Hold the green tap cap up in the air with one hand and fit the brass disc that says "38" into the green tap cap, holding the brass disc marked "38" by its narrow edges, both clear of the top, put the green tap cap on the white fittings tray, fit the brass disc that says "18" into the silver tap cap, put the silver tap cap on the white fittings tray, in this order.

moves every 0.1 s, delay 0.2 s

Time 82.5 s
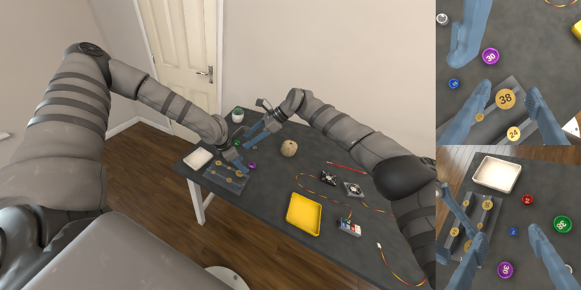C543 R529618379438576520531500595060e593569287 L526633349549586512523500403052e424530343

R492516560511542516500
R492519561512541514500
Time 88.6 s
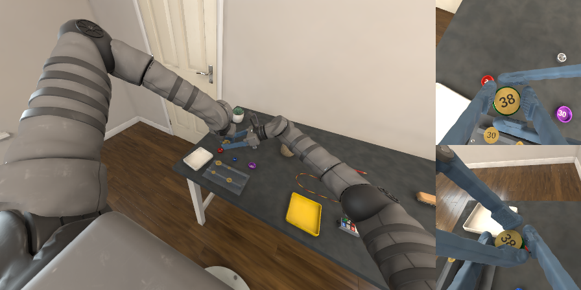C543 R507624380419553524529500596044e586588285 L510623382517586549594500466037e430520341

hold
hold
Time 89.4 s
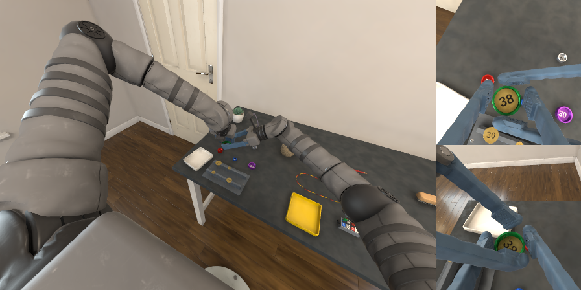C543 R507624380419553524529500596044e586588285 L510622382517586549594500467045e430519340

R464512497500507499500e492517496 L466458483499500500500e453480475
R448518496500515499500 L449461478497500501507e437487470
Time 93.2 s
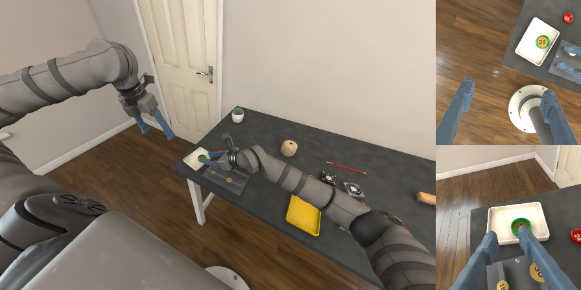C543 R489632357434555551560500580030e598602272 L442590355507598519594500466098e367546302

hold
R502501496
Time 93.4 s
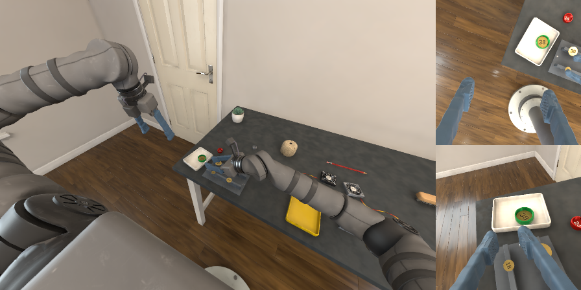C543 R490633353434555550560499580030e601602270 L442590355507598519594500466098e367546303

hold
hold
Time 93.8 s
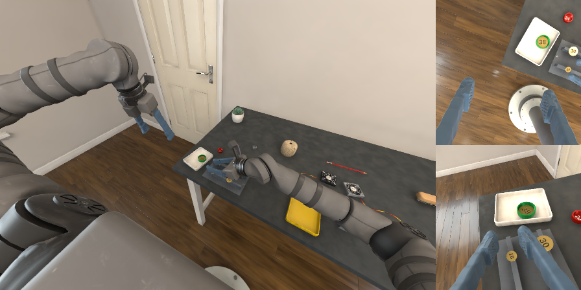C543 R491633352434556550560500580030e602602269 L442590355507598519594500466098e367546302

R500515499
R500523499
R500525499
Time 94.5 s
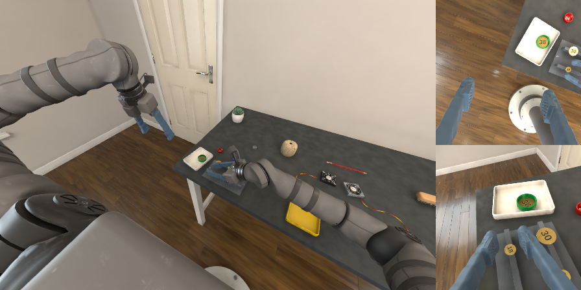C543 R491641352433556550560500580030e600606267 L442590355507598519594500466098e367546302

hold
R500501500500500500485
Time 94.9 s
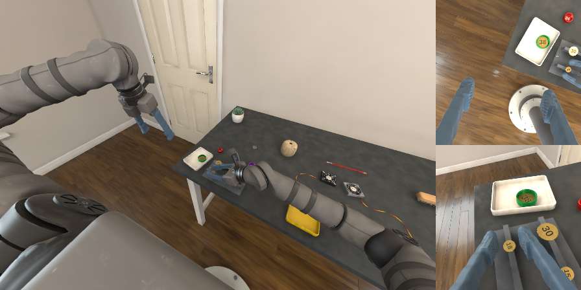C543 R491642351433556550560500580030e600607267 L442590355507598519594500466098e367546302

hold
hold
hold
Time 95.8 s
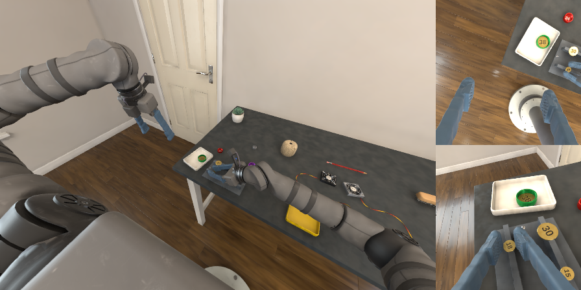C543 R492641352433556550560500580017e600606267 L442590355507598519594500466098e367546302

R557493534499506500500
R568497541500508500500
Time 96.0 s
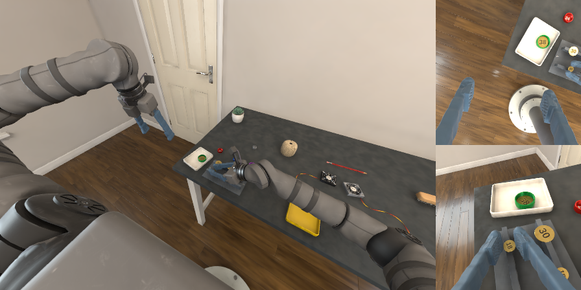C543 R494639353434556550560500580017e603604267 L442590355507598519594500466098e367546302

R573499544500511500500
R575501545500513500500
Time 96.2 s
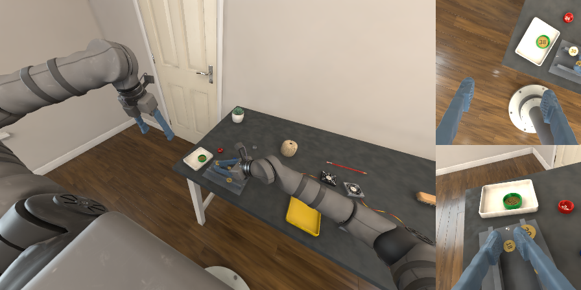C543 R503638358435556552562500578017e606601266 L442590355507598519594500466098e367546302

R576501546500514500500
R576502545500515500500
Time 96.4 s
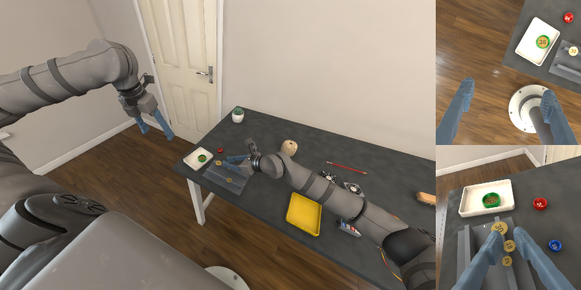C543 R517638367439556556568500573017e609600265 L442590355507598519594500466098e367546302

R576502545501515500500
R574502543501514500500
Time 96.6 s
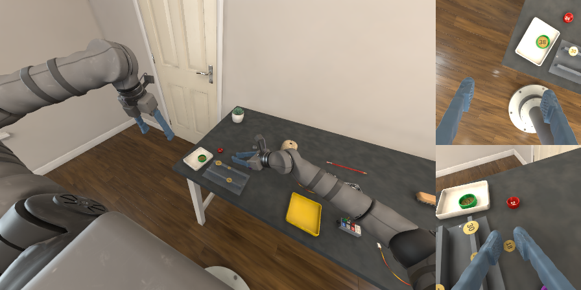C543 R525638372442556559572500570017e611599264 L442590355507598519594500466098e367546302

R566502539501512500500
R556502533500509500500
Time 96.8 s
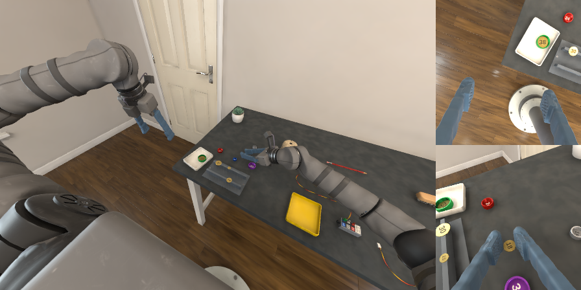C543 R537639379447556564577500564017e611598264 L442590355507598519594500466098e367546302

R542501525500506499500
R529500517500504499500
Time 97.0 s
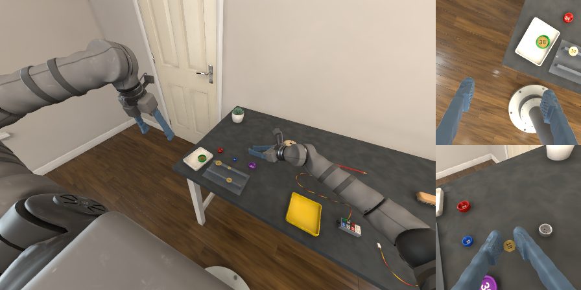C543 R549639386451556567581501558017e611597265 L442590355507598519594500466098e367546302

R517500510
hold
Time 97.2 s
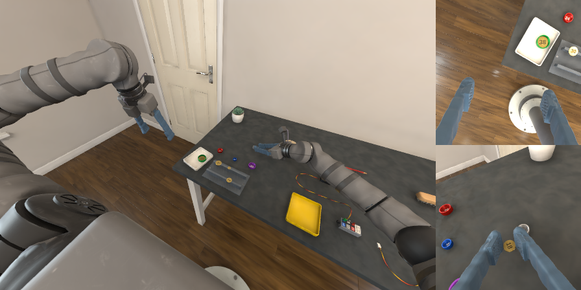C543 R555639390453556568583500556017e611596266 L442590355507598519594500466098e367546302

hold
R501500501500501500500
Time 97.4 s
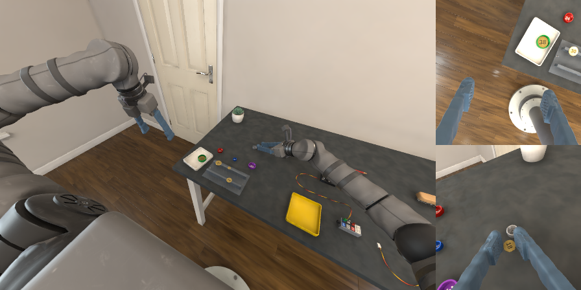C543 R556639390454556569583500556017e611596266 L442590355507598519594500466098e367546302

hold
hold
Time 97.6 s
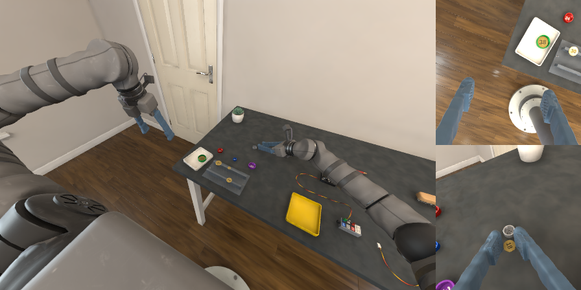C543 R557639391454556569583500555017e611596266 L442590355507598519594500466098e367546302

hold
R496502505
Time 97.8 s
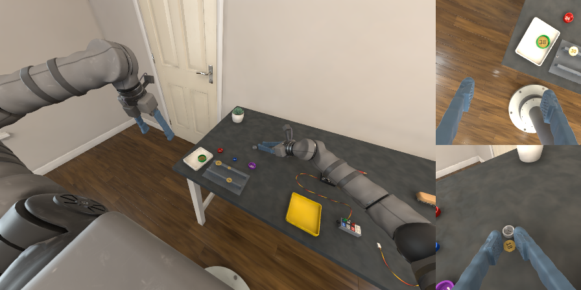C543 R557639391454556569584500555017e611596266 L442590355507598519594500466098e367546302

R492503511
R486505520
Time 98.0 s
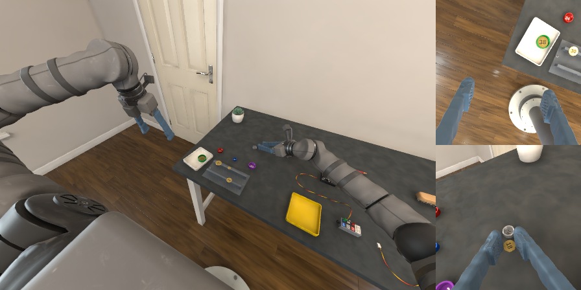C543 R557639391455556569584500555017e611596266 L442590355507598519594500466098e367546302

R482507526
R483512525
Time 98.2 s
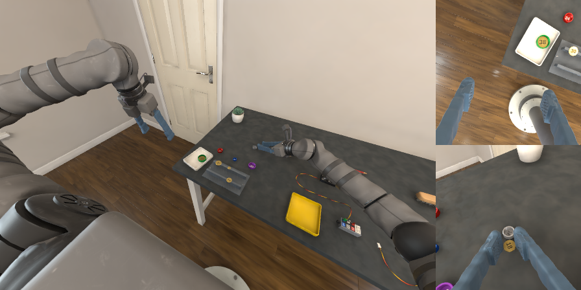C543 R555640393454556569584500555017e608596268 L442590355507598519594500466098e367546302

R486515519
R492515512
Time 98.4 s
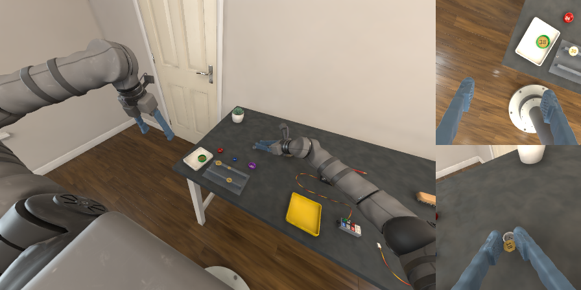C543 R552641398454556569583500555017e603596272 L442591355507598519594500466098e367546302

R496513506
hold
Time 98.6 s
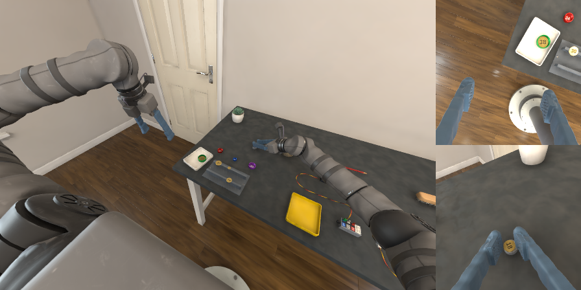C543 R549635405453556568583500556017e599589280 L441583359506598520595500468098e366538305

R500505501
R500502500
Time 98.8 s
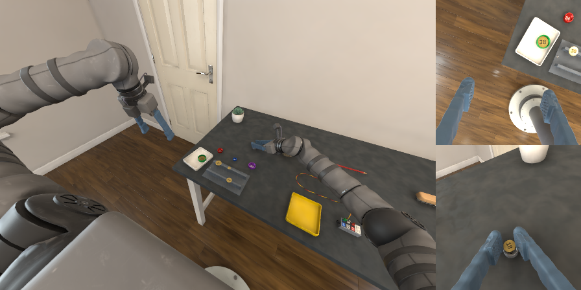C543 R550645400454556569583500555017e598598275 L442590355507598519594500466098e367546302

hold
hold
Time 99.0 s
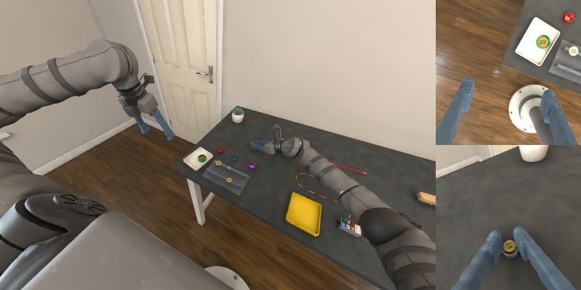C543 R550646401455556569584500555017e598598275 L442590355507598519594500466098e367546302

R500501500
R500501500500500500516
hold
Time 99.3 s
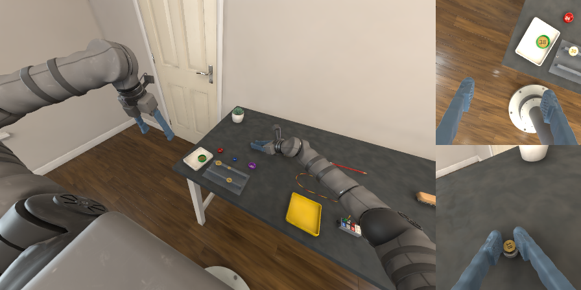C543 R550646401455556569584500555017e598598275 L442590355507598519594500466098e367546302

R500501500
hold
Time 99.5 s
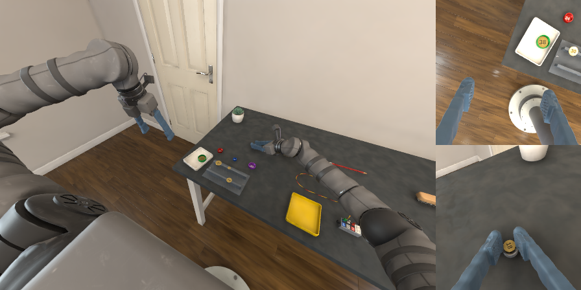C543 R550646401455556569584500555024e598598275 L442590355507598519594500466098e367546302

hold
hold
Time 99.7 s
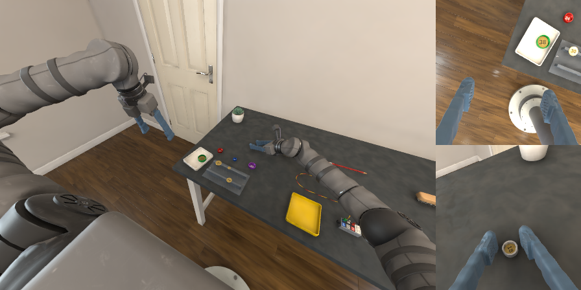C543 R550646401455556569584500555033e598598275 L442590355507598519594500466098e367546302

R500503500
R500505499500500500485
R500505499
hold
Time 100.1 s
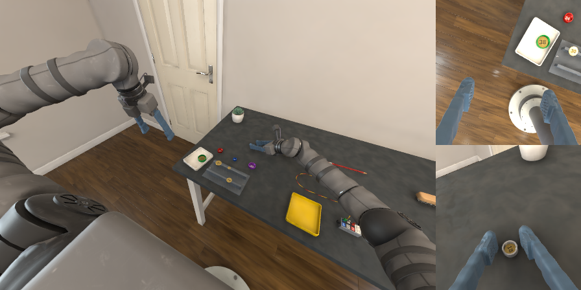C543 R550647401455556569584500555033e598598275 L442590355507598519594500466098e367546302

hold
hold
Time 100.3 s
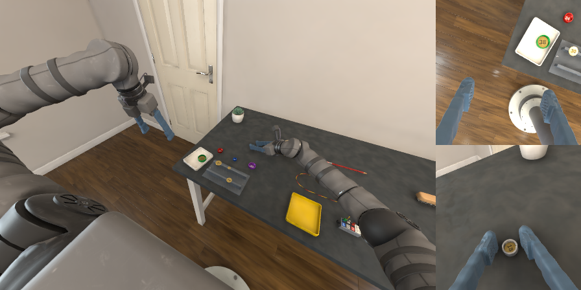C543 R550647400455556569584500555033e597599274 L442590355507598519594500466098e367546302

R500501500
hold
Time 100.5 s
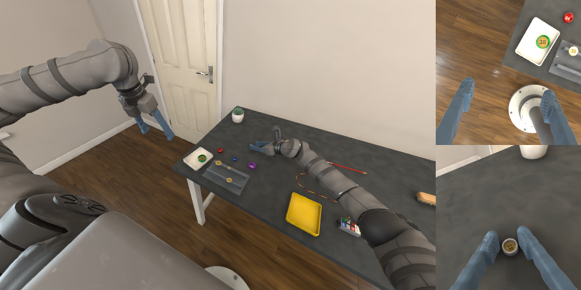C543 R550648400455556569584500555023e597599274 L442590355507598519594500466098e367546302

R500501500500500500494
hold
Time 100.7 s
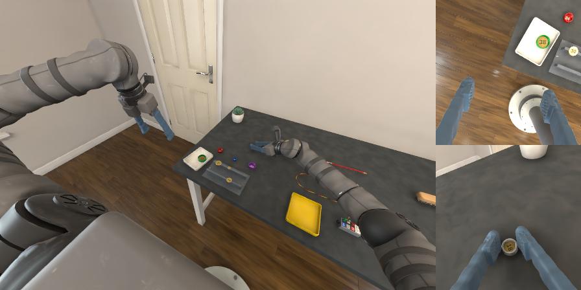C543 R550648400455556569584500555023e597599274 L442590355507598519594500466098e367546302

hold
R500494500
R499486500
R489472498500499500500
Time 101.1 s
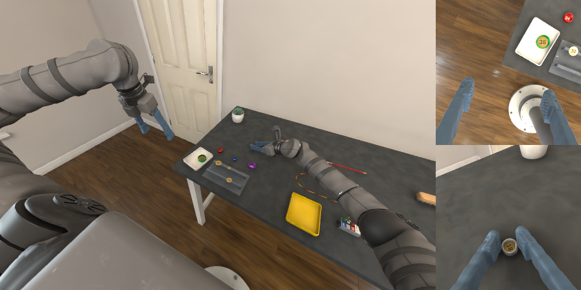C543 R550648400455556569584500555023e598599274 L442590355507598519594500466098e367546302

R476464495500498500500
R455468491500495500500
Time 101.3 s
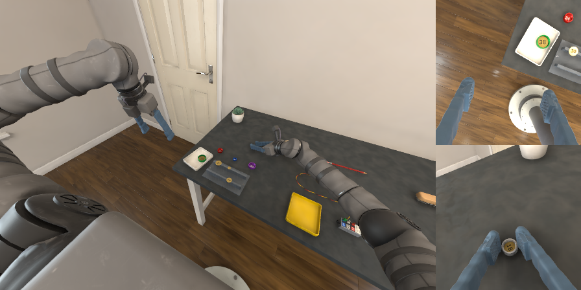C543 R549644400454556569584500555023e599597274 L442590355507598519594500466098e367546302

R438479487500492500500
R424489484500490500500
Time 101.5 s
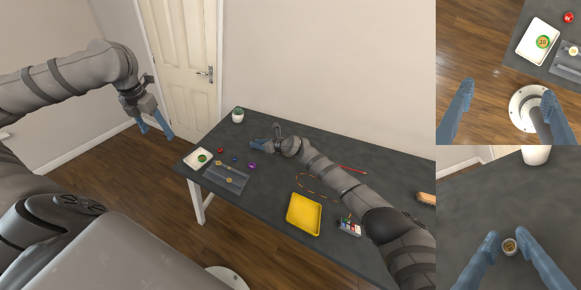C543 R544639399454556569583500556023e600595275 L442590355507598519594500466098e367546302

R419495482500488500500
R417497481500487500500
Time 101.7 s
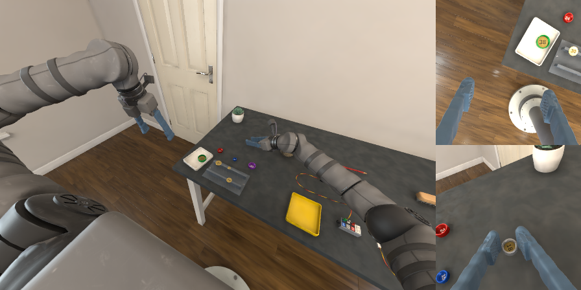C543 R537637398451556567581500559023e598594277 L442590355507598519594500466098e367546302

R417498481500486500500
R416498481500486501500
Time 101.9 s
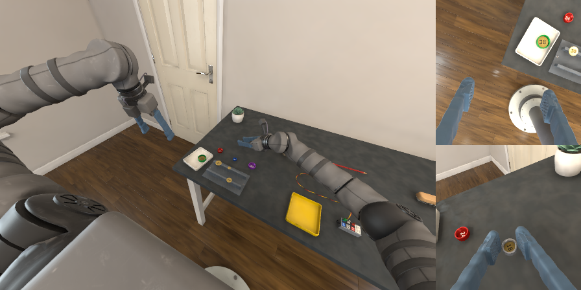C543 R521636394446556563576500565023e594594279 L442590355507598519594500466098e367546302

R416498481500486501500
R417498481500487500500
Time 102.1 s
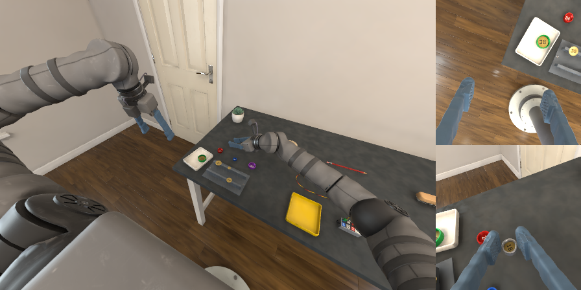C543 R512636392443556560572500569023e589594281 L442590355507598519594500466098e367546302

R418498481500489500500
R422499482500492500500
